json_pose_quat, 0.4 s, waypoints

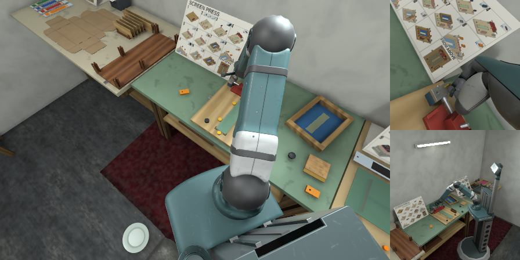R 624 -319 50, 15 -8 -99, 84 -51 17, 0, tips 21 44 80, 17 48 124, 6 43 75. Base. Camera 3 149 766, 47 -18 -87, -35 -94 0
{"arm": {"position": [0.624, -0.319, 0.050], "rotation": [0.073, 0.867, 0.491, 0.043], "gripper": 0.000, "thumb": [0.021, 0.044, 0.080], "index": [0.017, 0.048, 0.124], "middle": [0.006, 0.043, 0.075]}, "base": [0.000, 0.000, 0.000]}

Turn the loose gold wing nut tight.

{"arm": {"position": [0.639, -0.314, 0.048], "rotation": [0.073, 0.862, 0.500, 0.044], "index": [0.018, 0.045, 0.124]}, "base": [0.000, 0.000, -0.002]}
